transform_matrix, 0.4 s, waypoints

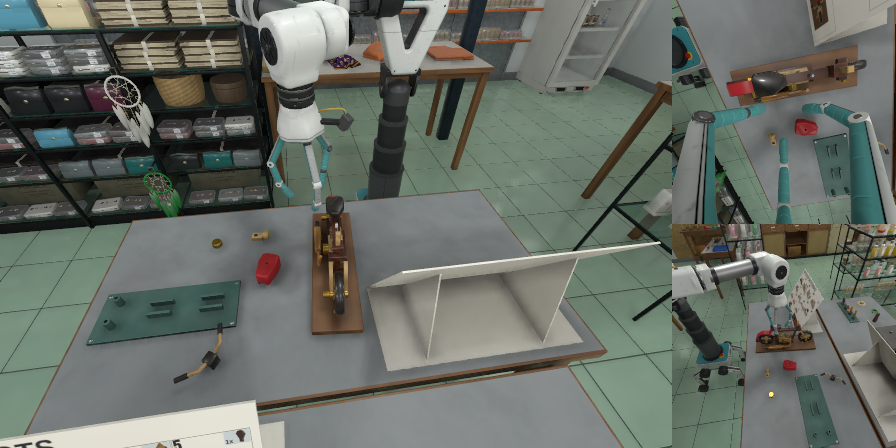R 645 -404 1009, -3 3 -100, 69 -72 -4, 64, tips 0 -39 199, 33 19 200, -33 19 199. Base. Camera 1154 -423 1411, -71 11 -69, 15 99 0
matrix: 0.723 0.690 -0.030 0.645 0.691 -0.722 0.032 -0.404 0.001 -0.044 -0.999 1.009; gripper: 0.064; thumb: 0.000 -0.039 0.199; index: 0.033 0.019 0.200; middle: -0.033 0.019 0.199
base: 0.000 0.000 0.000

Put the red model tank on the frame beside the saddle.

matrix: 0.999 -0.050 -0.018 0.665 -0.050 -0.999 0.018 -0.511 -0.019 -0.017 -1.000 0.952; index: 0.034 0.019 0.200
